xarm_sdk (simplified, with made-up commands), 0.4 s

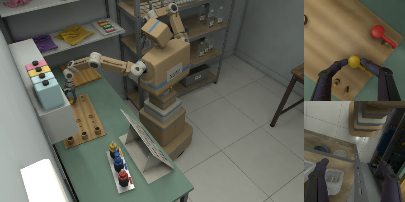R 314 -146 238, 0 0 -100, 0 100 0, 126, tips 0 -74 146, 0 74 147. L 391 663 46, -7 20 -98, 94 33 0, 30, tips 0 23 146, 0 -23 147. Base. Camera -1083 1292 1400, 50 -53 -68, -73 -68 -1
right.set_servo_cartesian([314.2, -145.6, 238.1, -179.9, -0.1, 180.0])
right.set_gripper_position(850)
right.move_thumb(0.0, -74.4, 146.1)
right.move_index(0.0, 73.7, 146.7)
left.set_servo_cartesian([391.5, 663.4, 45.9, -179.8, -12.2, 109.2])
left.set_gripper_position(200)
left.move_thumb(0.0, 23.2, 146.1)
left.move_index(0.0, -23.1, 146.7)
base.move(0.0, 0.0, 0.0)

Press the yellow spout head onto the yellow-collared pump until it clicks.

right.set_servo_cartesian([314.0, -145.8, 238.2, -179.9, -0.1, 180.0])
right.move_index(0.0, 73.6, 146.8)
left.set_servo_cartesian([391.6, 663.3, 42.3, -179.9, -12.2, 109.2])
left.set_gripper_position(67)
left.move_thumb(0.0, -1.5, 135.4)
left.move_index(0.0, 11.6, 129.4)
base.move(0.2, -0.2, 0.0)
